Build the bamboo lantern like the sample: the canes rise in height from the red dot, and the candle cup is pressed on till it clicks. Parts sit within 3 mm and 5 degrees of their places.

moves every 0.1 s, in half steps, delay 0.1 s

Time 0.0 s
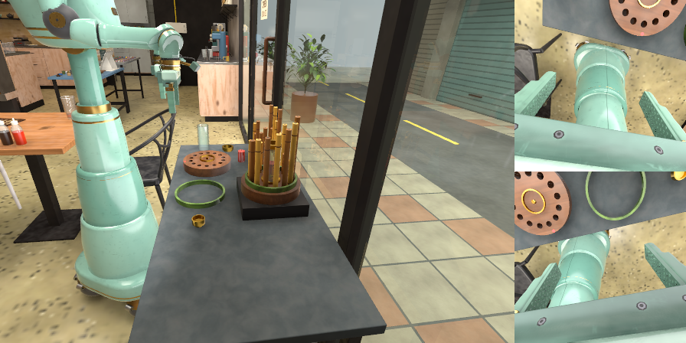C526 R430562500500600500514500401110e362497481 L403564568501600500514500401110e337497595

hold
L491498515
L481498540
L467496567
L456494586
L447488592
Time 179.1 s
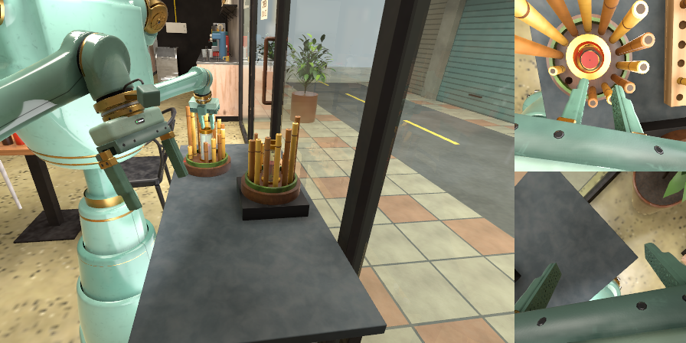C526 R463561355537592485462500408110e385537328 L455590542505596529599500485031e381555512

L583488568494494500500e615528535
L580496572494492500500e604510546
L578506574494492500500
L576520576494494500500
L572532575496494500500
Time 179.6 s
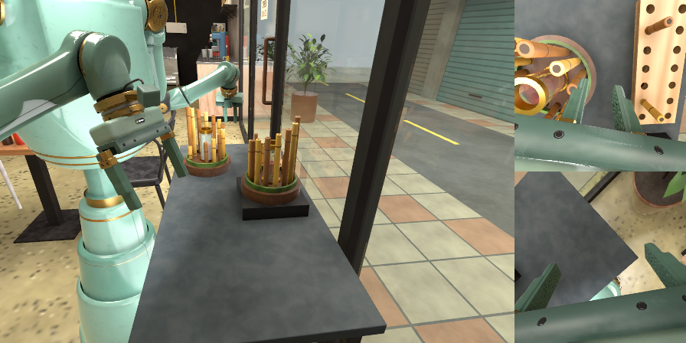C526 R463561355537592485462500408110e385537328 L477590561502597523600500491031e411562522

L570542573496494498500
L568548571496494498500
L568550569496496498500
L563548563498496498500
L552542556500498498500
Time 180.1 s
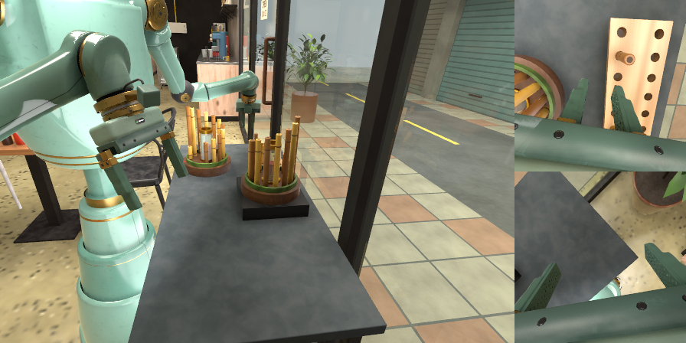C526 R463561355537592485462500408110e385537328 L496602580500599517600501497031e429554538

L537532541
L522522524
L511514513
hold
hold
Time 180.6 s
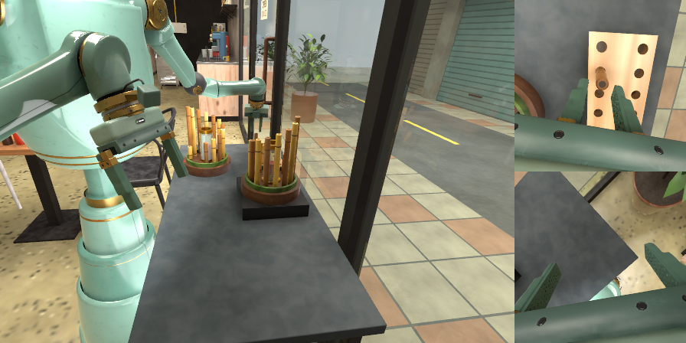C526 R463561355537592485462500408110e385537328 L504608587500599517600500497031e441547543

hold
hold
L500512502
L502524502
L502530502
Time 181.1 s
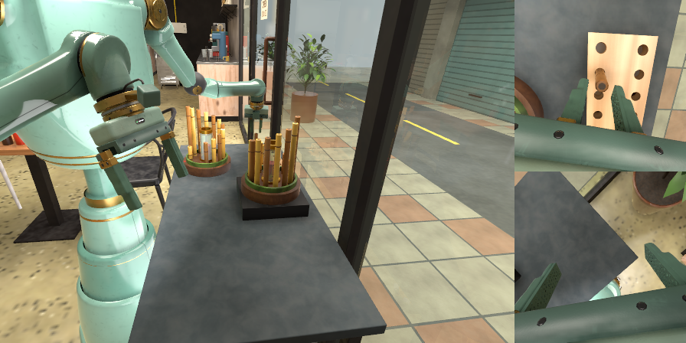C526 R463561355537592485462500408110e385537328 L504610588500598517600500497031e441547543

L500528502
L500520502
L502510500
hold
hold
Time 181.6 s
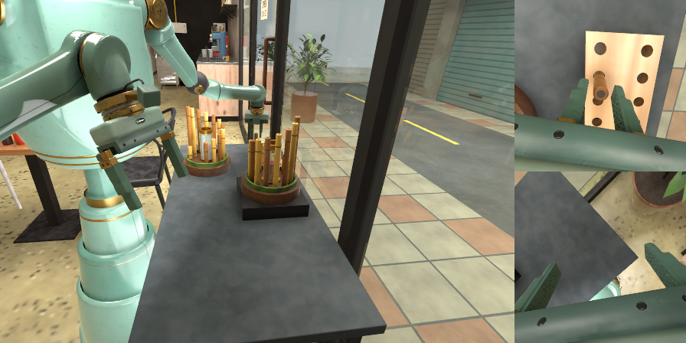C526 R463561355537592485462500408110e385537328 L505616588500598517600500497031e443546543

L498500500500500498469
L498500500
L500498500
hold
L500494500
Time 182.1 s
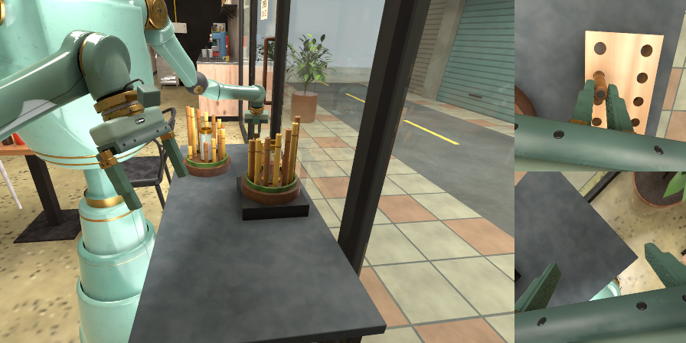C526 R463561355537592485462500408110e385537328 L504616588501598517600499497016e442546543

L500472500
L500448500
L498444500
L496454498e488500507
L489470487
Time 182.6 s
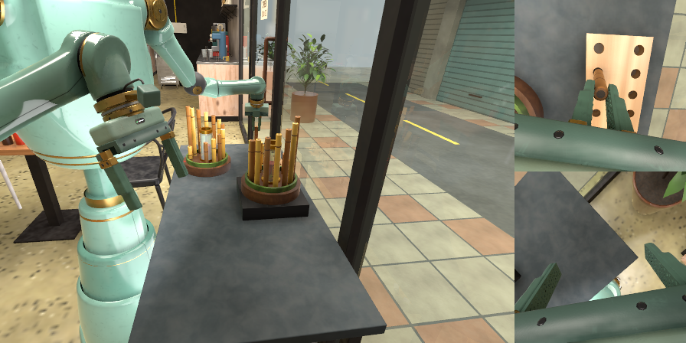C526 R463561355537592485462500408110e385537328 L504606588502598517600499497016e440547543

L480480471
L462482447
L448478426
L439478414
L439478410
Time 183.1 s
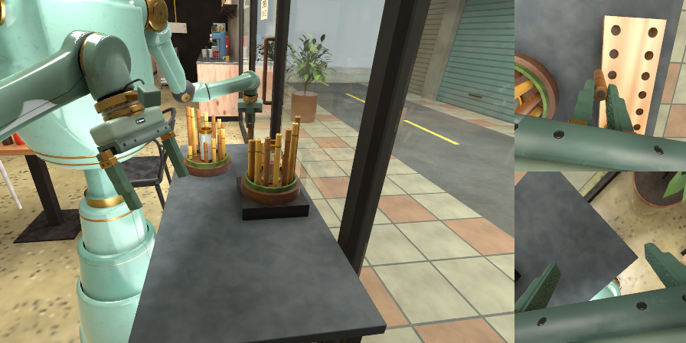C526 R463561355537592485462500408110e385537328 L495599575502598518600498497016e430554538

L443482408e449534436
L445486406e455528433
L448490404e456524425
L448492404e458520421
L441494408e450514422
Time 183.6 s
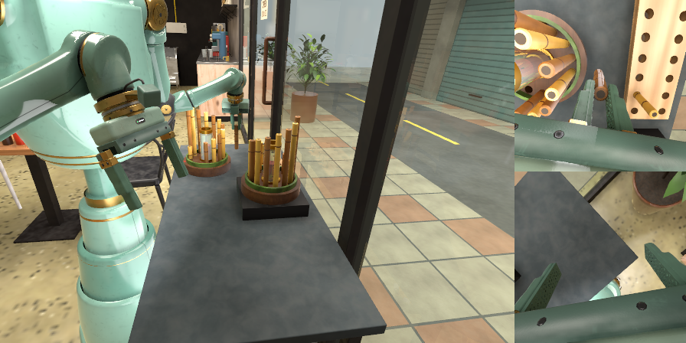C526 R463561355537592485462500408110e385537328 L481595550502598518600498497016e416562520

L433492413e440508426
L424492422e427498437
L418492430e408484473
L413494444e393466516
L411498463e390456527
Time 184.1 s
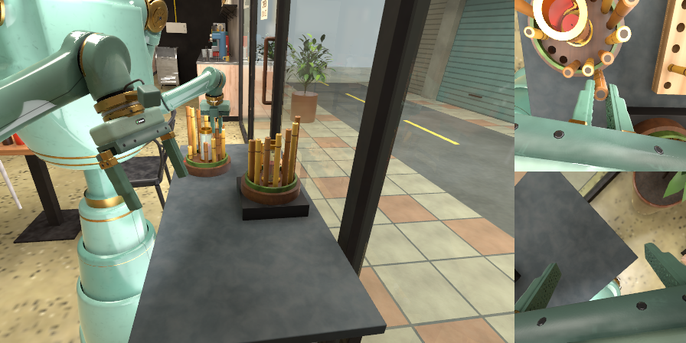C526 R463561355537592485462500408110e385537328 L462592530502598518600499497016e396563505

L413506493e398448526
L419510520e406442531
L429514542e421438536
L440518555e439448521
L462516547e463466509
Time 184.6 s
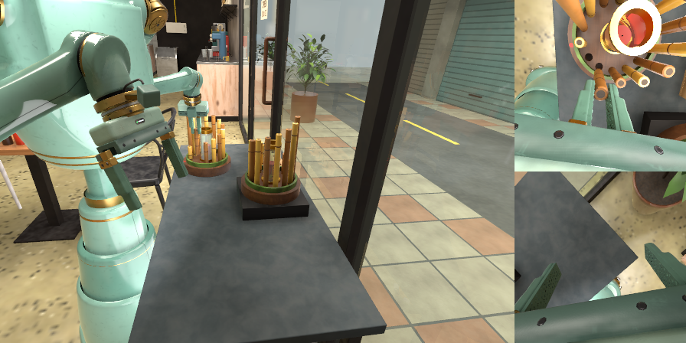C526 R463561355537592485462500408110e385537328 L441594533501598517600499497016e370549513

L478514530
L491526511
L498538502
L502532500
L502520500
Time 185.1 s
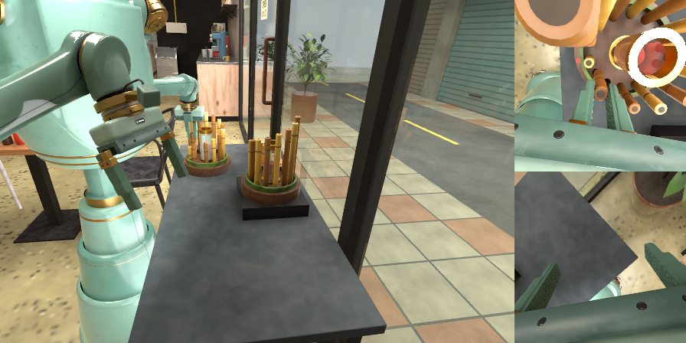C526 R463561355537592485462500408110e385537328 L437602538501598517600499497016e365544514

L502510500
hold
hold
hold
L498490498
L496482496
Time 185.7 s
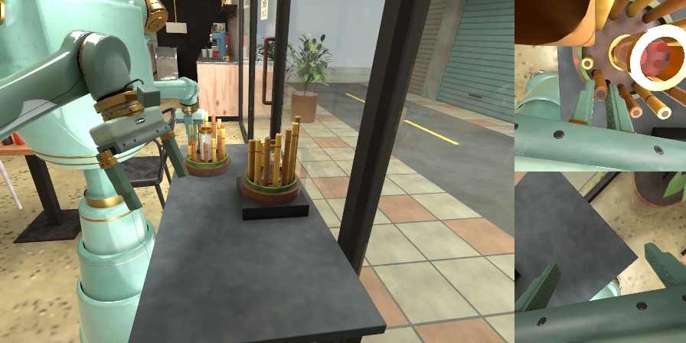C526 R463561355537592485462500408110e385537328 L437604538501598517600499497016e365544514

L494482494
L493486492500502502500
L496504494
L498520498
L500524500
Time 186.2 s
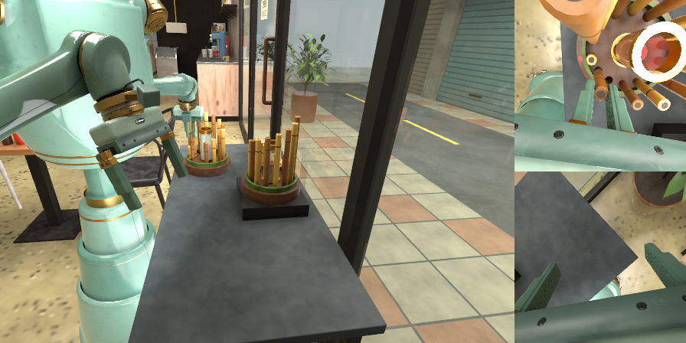C526 R463561355537592485462500408110e385537328 L436601537501598518600500496016e364544513

L500518500
hold
L500502500
hold
hold
hold
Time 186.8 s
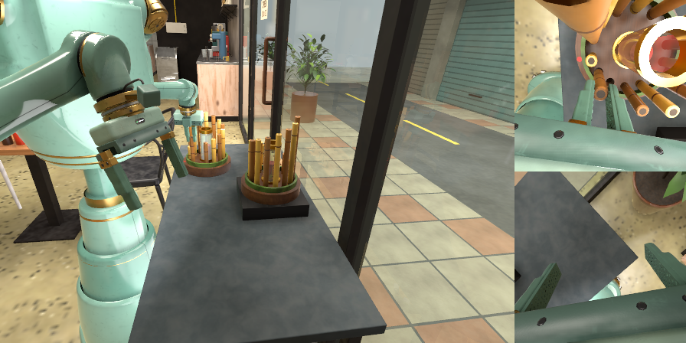C526 R463561355537592485462500408110e385537328 L436605537501598517600500496016e364544513

L500502502
L502504502
L502508500
L500510500
L500510500
L500510500
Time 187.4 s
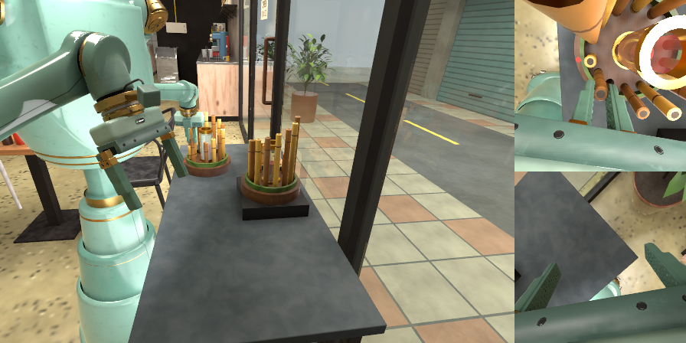C526 R463561355537592485462500408110e385537328 L436607537501598517600500496016e365544513

L500510500
L500510500
L498510500
L498510500
L500510500
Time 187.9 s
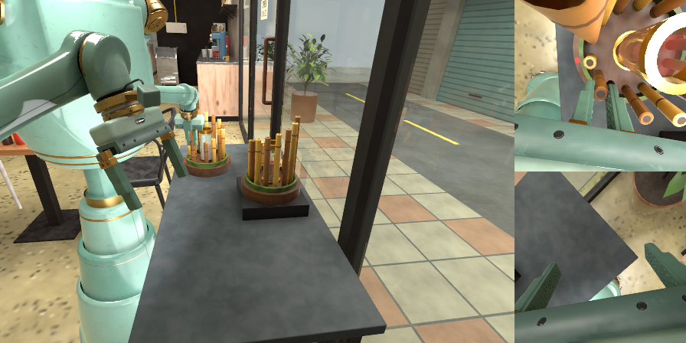C526 R463561355537592485462500408110e385537328 L436610537501598517600500496016e365545513

L500510500
L500512500
L500512500
L500510500
L500510500
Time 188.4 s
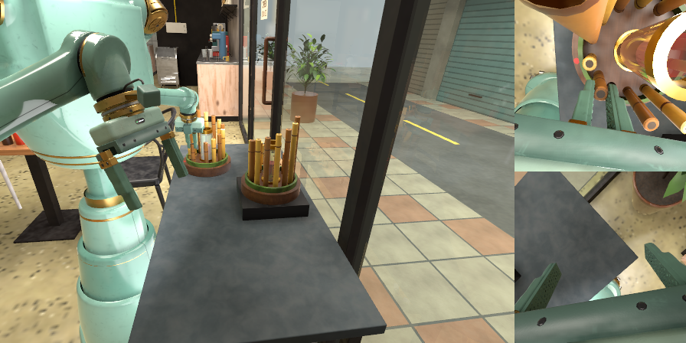C526 R463561355537592485462500408110e385537328 L436613537501598517600500496016e366545513

L500510500
L500508500
hold
L500502500
hold
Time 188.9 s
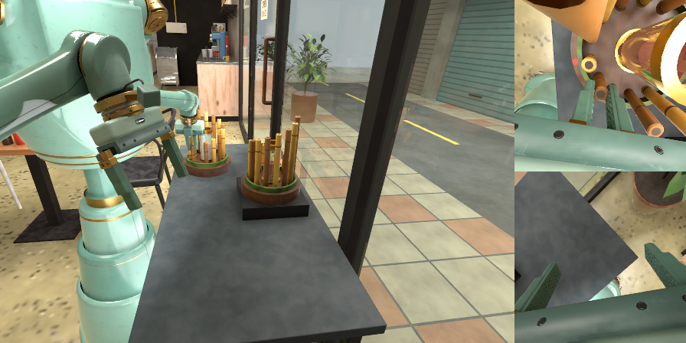C526 R463561355537592485462500408110e385537328 L436615537501598518600500496016e366546513

hold
L498500500500500500514
L498500500500500500508
hold
hold
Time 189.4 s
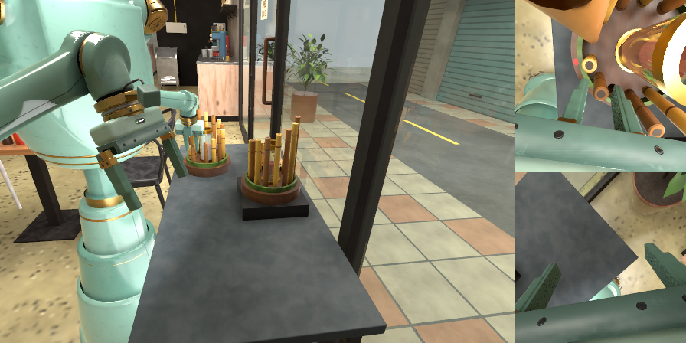C526 R463561355537592485462500408110e385537328 L436615537501598518600500496026e366545513

L500496500
L500480500e496496506
L502464502
L506460502
L514460497500500500507
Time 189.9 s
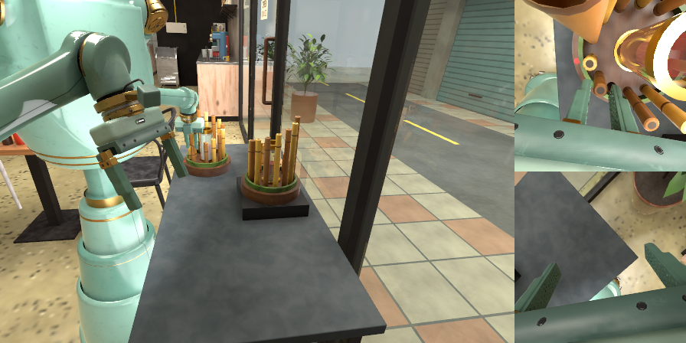C526 R463561355537592485462500408110e385537328 L436611537501598518600500496024e365545513

L534452493498506500500
L556442494498514500500
L574446494496524500500
L586456495494530502500e584540548
L594472501492534503500
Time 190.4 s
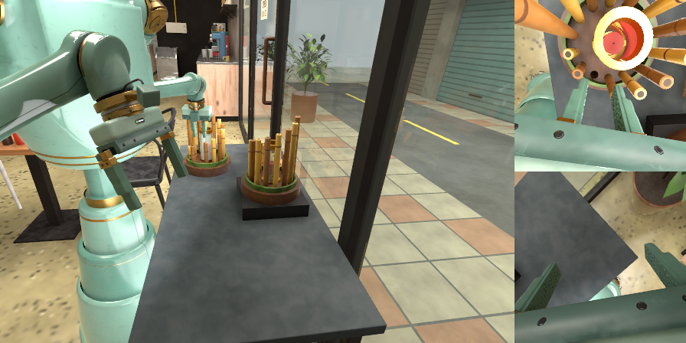C526 R463561355537592485462500408110e385537328 L447598536503599516599500486031e374551516

L599486504492536503500
L599496506492536503500
L597498507492536503500
L597494509494536502500
L597490511494536502500
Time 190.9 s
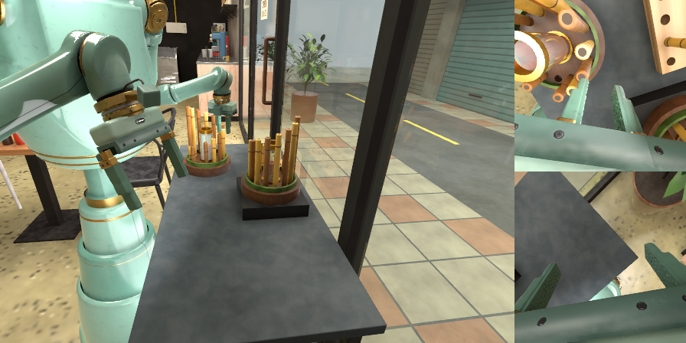C526 R463561355537592485462500408110e385537328 L473594537503600508589501455031e400557530

L595492511494536502500e598492527
L595500511492536503500e595490515
L591518509494536502500e591490503
L585532507494532502500
L571540507496522502500
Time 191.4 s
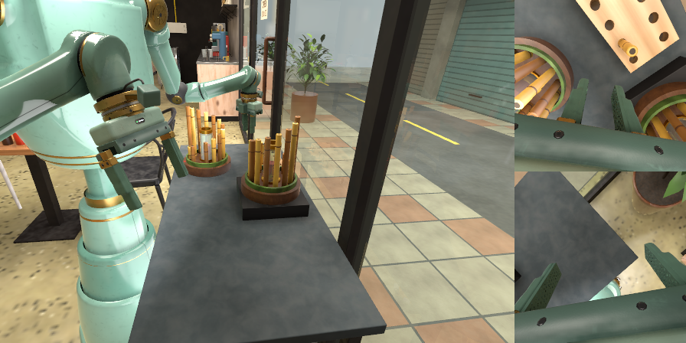C526 R463561355537592485462500408110e385537328 L498595539501600501569500428031e427555537

L555540506
L534534503
L516524501
L504512500
L500504498
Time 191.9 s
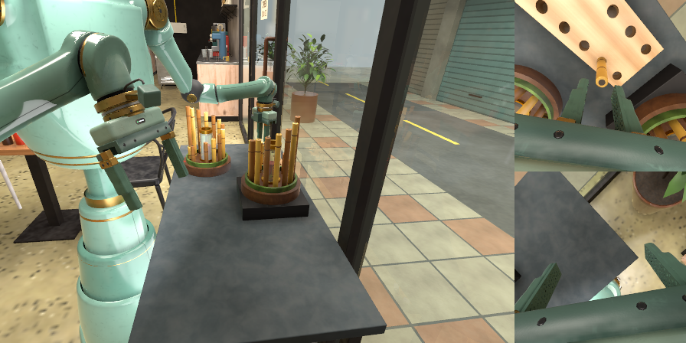C526 R463561355537592485462500408110e385537328 L511603541499600500562500422031e440553535

hold
hold
L500512498
L500526498
L500534498
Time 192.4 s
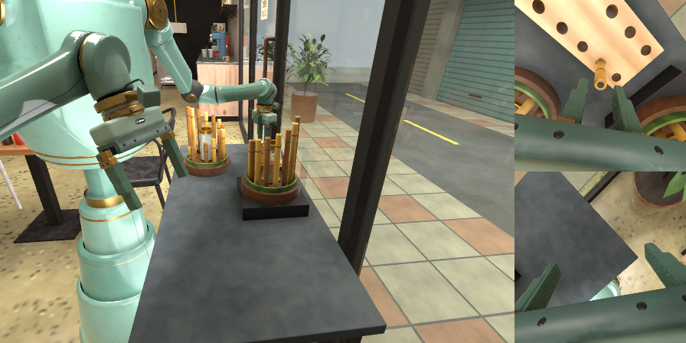C526 R463561355537592485462500408110e385537328 L512606540500600500562500422031e439553534

L500534500
L500526500502502498500
L500516500
L498508500500500500500
hold
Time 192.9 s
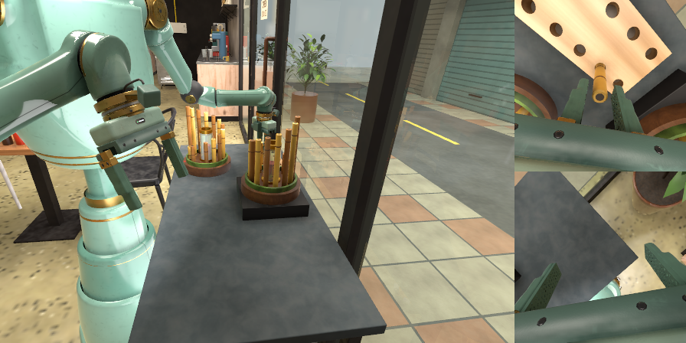C526 R463561355537592485462500408110e385537328 L512613540500600500561500421031e439553533

hold
L500498500500500498469
hold
L500498500500500500500
hold
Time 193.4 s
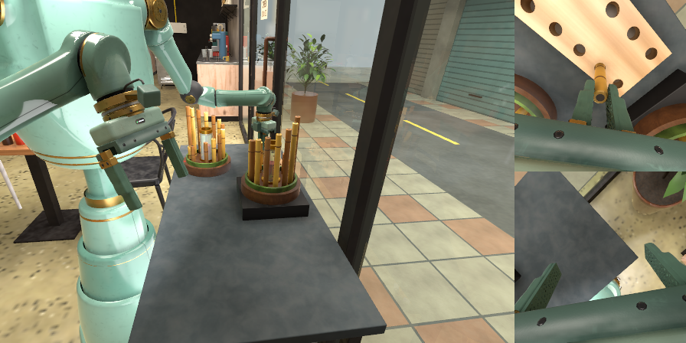C526 R463561355537592485462500408110e385537328 L512613540501600500562500421016e439554533

L500496500
L500476500
L498454502
L498446502
L498450500
